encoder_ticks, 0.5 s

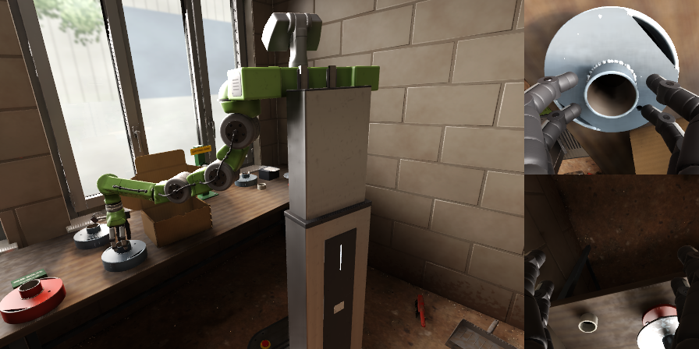R joints 53 65 -9 49 131 133 -12, 452 -691 196, 0 0 -100, 0 100 0, 126, tips 18 -74 147, 18 74 147, -18 74 147, -18 -74 147. L joints 48 27 32 38 139 120 -101, 449 603 83, 0 0 -100, 98 -22 0, 67, tips 18 42 147, 18 -41 147, -18 -41 147, -18 41 147. Torso joints 671. Base. Camera -725 581 654, 83 -47 -29, -50 -86 -5
2653,2792,1941,2609,3537,3565,1907,126,18,-74,147,18,74,147,-18,74,147,-18,-74,147,2593,2359,2409,2482,3630,3414,894,67,18,42,147,18,-41,147,-18,-41,147,-18,41,147,671,0,0,2048

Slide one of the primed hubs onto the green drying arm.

2653,2792,1940,2609,3537,3565,1907,126,18,-74,147,18,74,147,-18,74,147,-18,-74,147,2593,2366,2372,2481,3658,3364,922,61,18,38,147,18,-39,147,-18,-39,147,-18,39,147,671,0,0,2048
